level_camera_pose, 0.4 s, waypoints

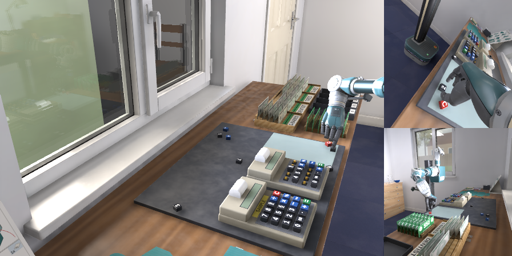R 539 613 1185, 0 100 0, -42 0 -91, 17, tips 15 24 124, 15 69 125, 7 43 74, -10 40 66, -22 39 60. Base. Camera 1413, -1 42 91, 100 1 0
R635653546500600500458500409017t500500500i500500500m500500500r500500500l500500500 B500500500

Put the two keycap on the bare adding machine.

R635657546500600500459500409017r500500499l501500500
